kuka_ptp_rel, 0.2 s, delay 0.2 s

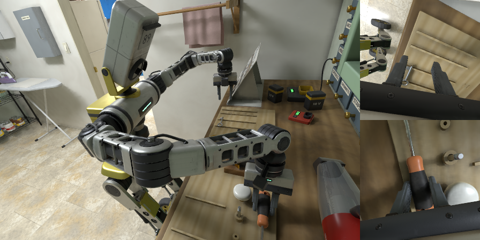R joints 104 26 -112 68 -83 91 -47, 551 -228 37, -2 -26 -97, -100 7 0, 32. L joints 111 69 -94 112 -77 101 -41, 384 314 111, 0 0 -100, 100 10 0, 45. Torso joints 373. Base. Camera 491 -573 539, -33 79 -52, 94 31 -14

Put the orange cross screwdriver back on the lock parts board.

R: PTP_REL {A1 -0.31, A2 -0.31, A3 -0.26, A4 -0.16, A5 -0.26, A6 -0.08, A7 0.16}
R: GRIP(0.0)
